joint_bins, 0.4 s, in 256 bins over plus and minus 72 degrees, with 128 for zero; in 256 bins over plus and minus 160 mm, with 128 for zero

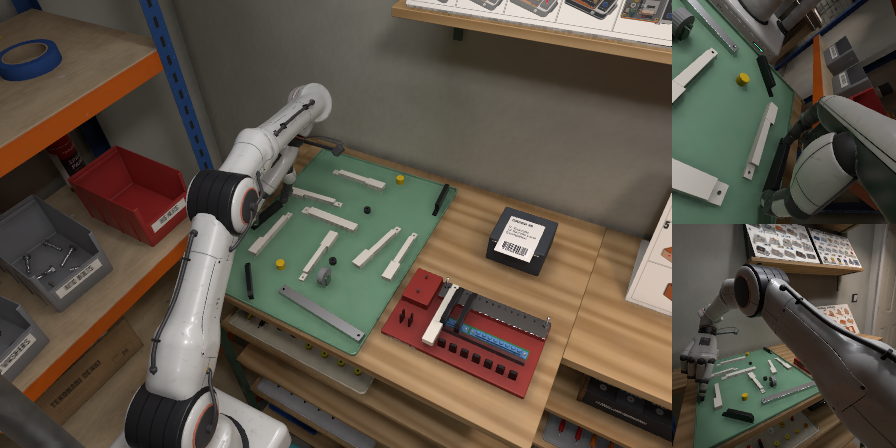R joints -11 49 56 -25 137 146, 615 205 918, 1 27 -96, -98 20 5, 54, tips 21 14 176, 21 117 178, 9 62 92, -14 59 82, -30 58 74. Torso joints 443. Base. Camera -86 -450 1801, 58 38 -71, 47 -88 -9

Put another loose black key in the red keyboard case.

130 119 128 98 157 95 73 128 128 128 128 128 128 128 130 127 128 129 127 127 129 127 128 128 128 128
